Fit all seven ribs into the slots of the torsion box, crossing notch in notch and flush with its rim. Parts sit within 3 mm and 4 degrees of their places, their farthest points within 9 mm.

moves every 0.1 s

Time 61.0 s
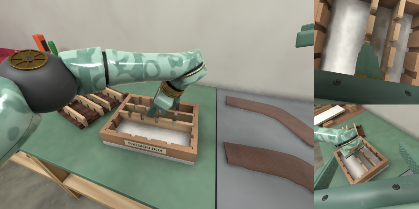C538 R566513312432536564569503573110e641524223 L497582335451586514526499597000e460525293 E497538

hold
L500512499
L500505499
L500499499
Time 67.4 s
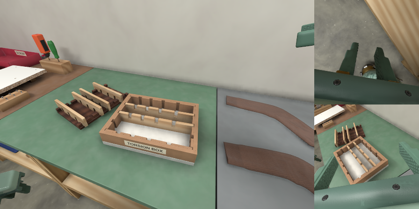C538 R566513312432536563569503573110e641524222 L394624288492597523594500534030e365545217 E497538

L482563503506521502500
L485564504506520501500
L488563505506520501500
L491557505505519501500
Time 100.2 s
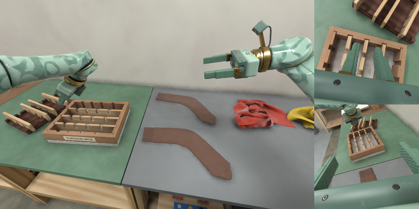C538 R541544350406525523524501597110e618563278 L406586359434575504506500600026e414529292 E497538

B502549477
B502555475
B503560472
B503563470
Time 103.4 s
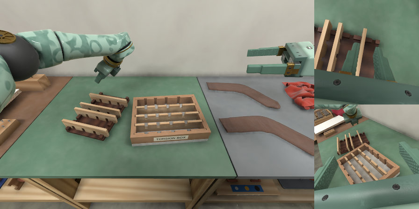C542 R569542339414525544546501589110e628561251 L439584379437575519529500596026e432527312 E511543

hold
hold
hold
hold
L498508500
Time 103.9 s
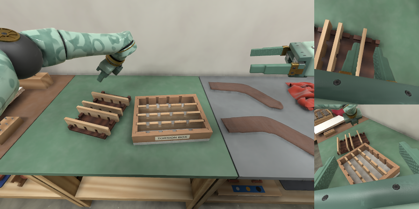C542 R570542338414525545547501588110e628561250 L441584380437575519529500596026e433527312 E511543

L496518501
L494530502500499501500
L494536502
L496532501
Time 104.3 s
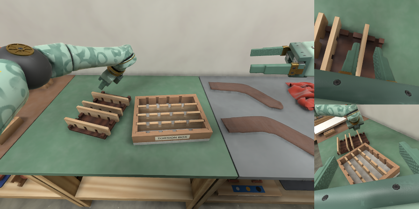C542 R570542338414525545547501588110e628561250 L438597380436575518528501596026e433534313 E511543

L499522500
L500511499
hold
hold
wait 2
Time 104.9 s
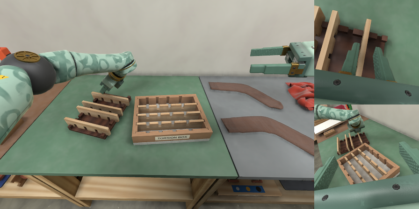C542 R570542338414525545547501588110e628561250 L438602380436575519528500596026e434538314 E511543

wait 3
L500504498
L500510498
L500516498499500500500
L500518499
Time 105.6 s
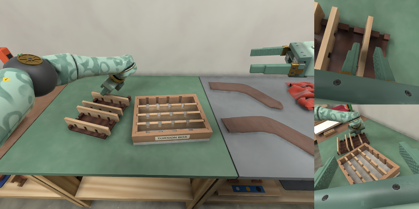C542 R570542338414525545547501588110e628561250 L438605380436575518528500596026e434540314 E511543

L501516499
L500511499
L500506499
hold
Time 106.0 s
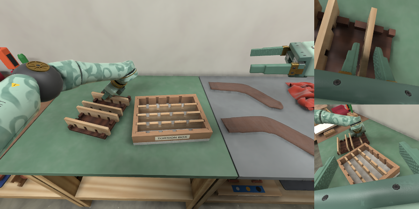C542 R570542338414525545547501588110e628561250 L438611380436575518528501596026e435544314 E511543

hold
L500499499500500500474
hold
hold
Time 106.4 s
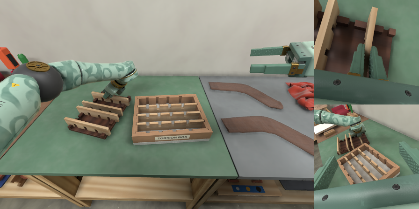C542 R570542338414525545547501588110e628561250 L439611380436575518528501596010e435544314 E511543

L499500500
hold
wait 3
L500490499
L500479499
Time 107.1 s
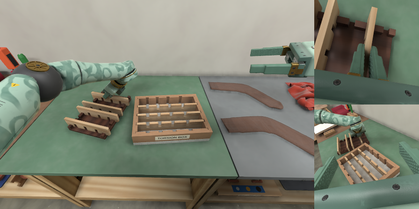C542 R570542338414525545547501588110e628561250 L438610379436575518528501596010e435543314 E511543

L500464499
L503455498500501500500
L518457494500508500500
L536468488500516500500
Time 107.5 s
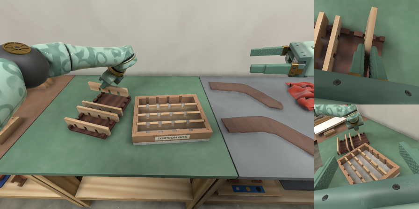C542 R570542338414525545547501588110e628561250 L442594379438575521533501594010e432532313 E511543

L552483484500524500500
L563493482500528500500
L567499480500530500500e515487500
L568500479500530500500
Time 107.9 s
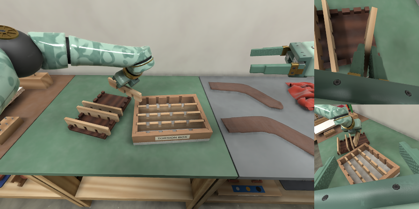C542 R570542338414525545547501588110e628561250 L466589372450575544566500575010e434525312 E511543

L569501479500530500500
L570501479500530500500
L570500479500530500500
L569500478500530499500
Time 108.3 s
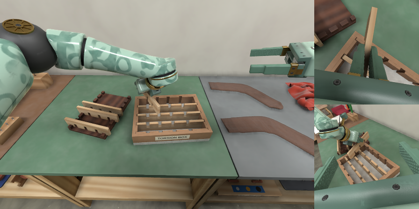C542 R570542338414525545547501588110e628561250 L495589363473575560592501540010e444524312 E511543

L564501479500529499500
L555503482500525500500e521501499
L536510488500516500500e518501499
L517514495500507499500e510504500
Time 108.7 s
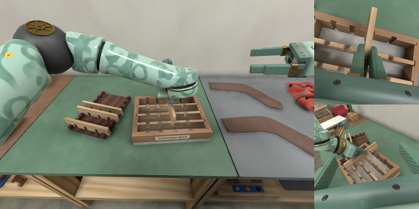C542 R570542338414525545547501588110e628561250 L517591355495575566600500507010e452524312 E511543

L505511499
hold
L500500499500501500500
hold
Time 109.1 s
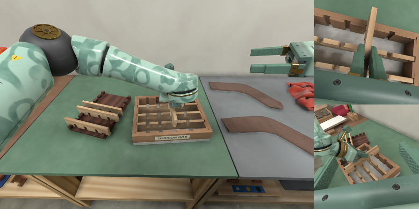C542 R570541338414525545547501588110e628561250 L519594355497575566600499505010e453525312 E511543

hold
L500502497499500500500
L501505494
L501508495
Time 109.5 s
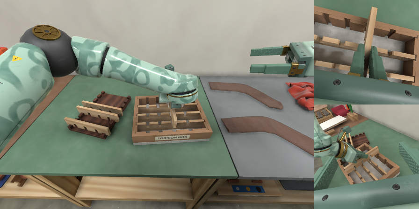C542 R570542338414525545547501588110e628561250 L519595354497576565600499505010e453526312 E511543

L500509498
L500509500
L500509499
L500511499
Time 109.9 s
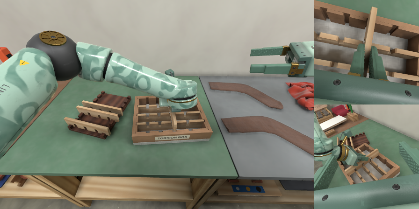C542 R570542338414525545547501588110e628561250 L519599353497576565600499505010e454528313 E511543

L499515499
L499523500
L499529500499500500500
L499528501
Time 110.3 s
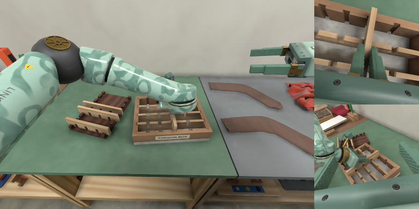C542 R570542338414525545547501588110e628562251 L520602354498575566600499505010e455531314 E511543

L499523501
L499518500
L499520499
L500522500
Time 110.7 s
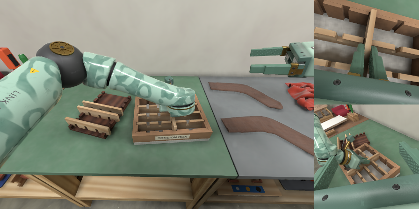C542 R570541338414525545547501588110e628562251 L519605354498575566600498505010e455533314 E511543

L500521499
hold
L499519500
hold
hold
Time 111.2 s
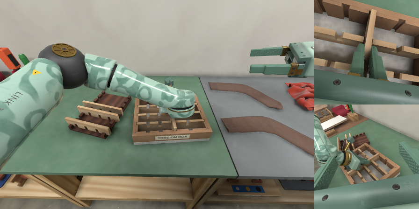C542 R570541338414525545547501588110e628562251 L519606354498574567600499505010e455534314 E511543

L500520500
L500521500
L500522500
hold
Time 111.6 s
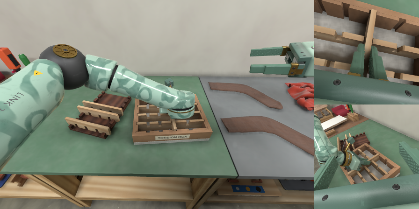C542 R570541338414525545547501588110e628561251 L520607354498574567600499505010e456535314 E511543

L499520500
hold
hold
L500521500
L500522500
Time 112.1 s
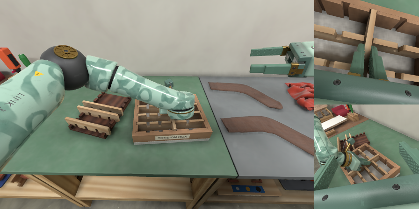C542 R570541338414525545547501588110e628561251 L520608354498574567600499505010e456535314 E511543

L500523500
L499522500
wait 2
L500521500
L500522500
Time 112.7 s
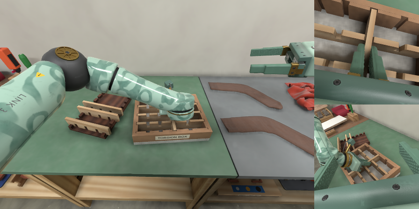C542 R570541338414525545547501588110e628561251 L519608354498574567600499505010e456536314 E511543

L499523500
L499524500
hold
hold
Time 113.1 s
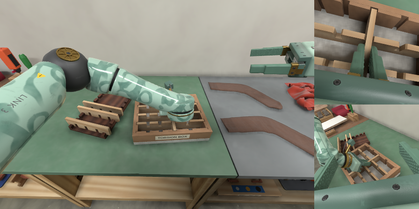C542 R570541338414525545547501588110e628562251 L520609354498574568600499505010e456536315 E511543

hold
hold
L499512501496501500516
L499503501
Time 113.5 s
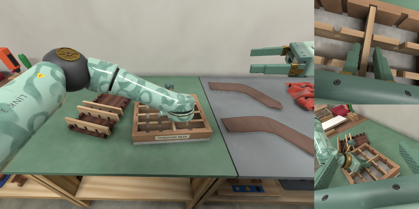C542 R570541338414525545547501588110e628561251 L520609353498575566600499504025e456536314 E511543

L497499502
L498497502
L499491499
L500485498
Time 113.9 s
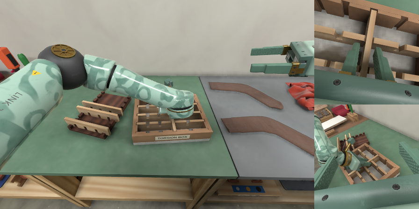C542 R570541338414525545547501588110e628561250 L519607353498576565600499504026e455534313 E511543

L500481495
L501480490
L501487481
L501496474
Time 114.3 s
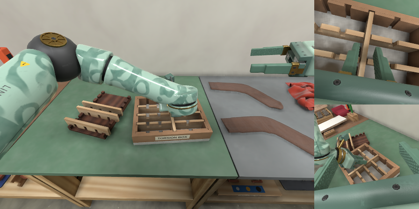C542 R570541338414525545547501588110e628561250 L519600348498576565600499504026e454529313 E511543

L501501471
L502501471e510492497
L502501475e512489496
L501501482500499500474e510488496
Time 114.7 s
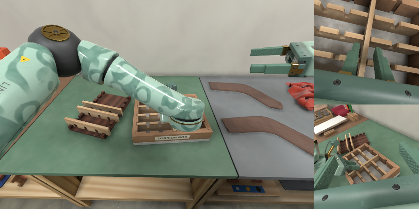C542 R570541338414525545547501588110e628561250 L520600337498576565600499504026e457525312 E511543

L500501491e507491497
L500502497e503498499
L500505499
L499509500
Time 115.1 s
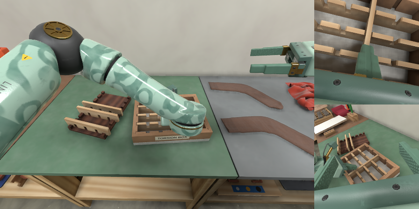C542 R570541338414525545547501588110e628561250 L520601335498576565600499505000e459524311 E511543

L499509500
L500508500
L500507499
L500509500
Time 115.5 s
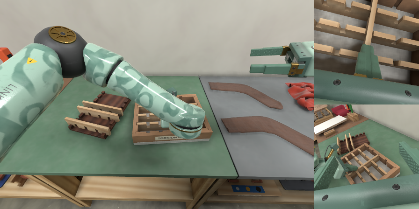C542 R570542338414525545547501588110e628561251 L520604336498575566600498505000e460526312 E511543

L500512500
L500514500
L500516500498501501500
L500517500
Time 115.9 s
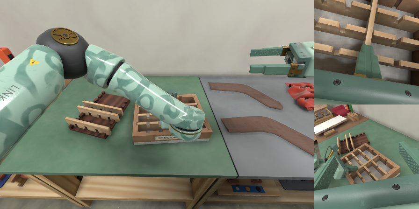C542 R570542338414525545547501588110e628562251 L520604336498574567600498505000e460527312 E511543

hold
L500516500
L500508500
L500500500
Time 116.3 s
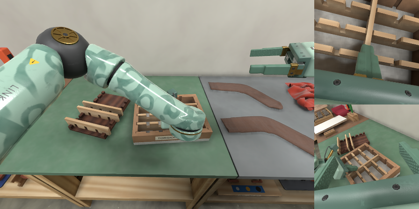C542 R570542338414525545547501588110e628562251 L520604336498574567600499505000e461526312 E511543

L500498500
hold
hold
hold
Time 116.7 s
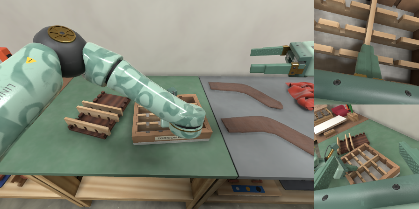C542 R570541338414525545547501588110e628561250 L520604335498576565600499504000e459526311 E511543

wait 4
L499500500
hold
hold
hold
L499491500
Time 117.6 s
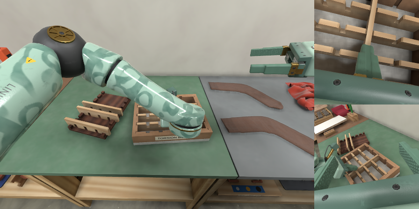C542 R570542338414525545547501588110e628561250 L520604335498576565600499504000e459526311 E511543

L495482501500503500510
L484477506500512500506
L472478511500522500500
L462486515500529500504
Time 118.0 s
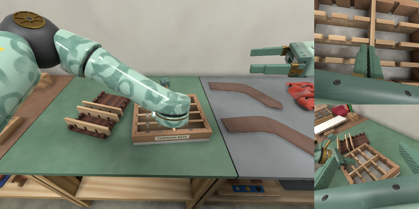C542 R570542338414525545547501588110e628561250 L514595338509576565599499488002e445520312 E511543

L458496515500533500508e412503489
L456500515500534501500e415508480
L457501514500534501503e424508473
L459500512499532500500e436511470
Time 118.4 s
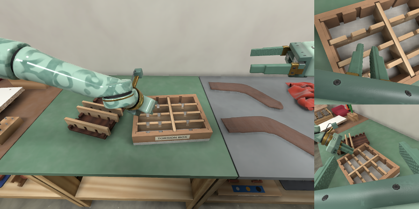C542 R570541338414525545547501588110e628561250 L496594344538576553582500443013e410522304 E511543

L462500510499529499500
L467499509500526499503
L473499508501522499500
L477498509501519499500e483509488
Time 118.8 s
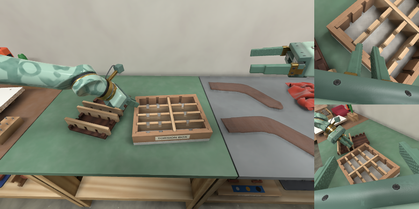C542 R570542338414525545547501588110e628561250 L482594349556575536555499417016e395523294 E511543

L477499507500518500504e483521490
L473500506499521500500e484529491
L469499506500525500500e488532494
L465499507500528499503e495525498
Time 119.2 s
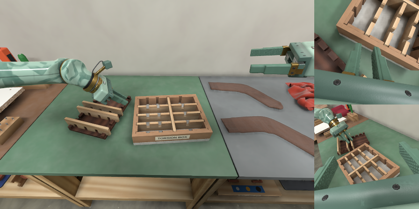C542 R570542338414525545547501588110e628561250 L472594352563575521534498406020e388534291 E511543

L459500509500531499500e506517508
L456500511501533499503e516508516
L458507509500531499500e525506523
L465514508500526500500
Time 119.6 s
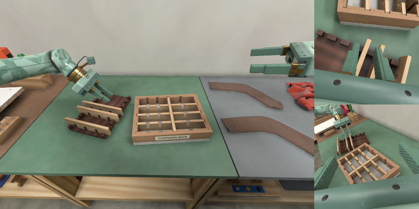C542 R570541338414525545547501588110e628561250 L454594356567574492490498400026e393538296 E511543

L480518505501516501500
L493518501
L499511499
hold
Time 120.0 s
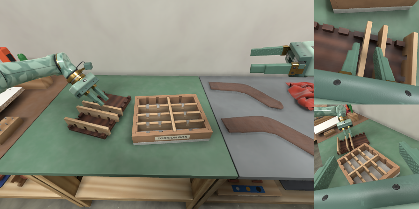C542 R570541338414525545547501588110e628561250 L447602358565573480472499404026e399541300 E511543

hold
L498505500
L497510501
L497515501
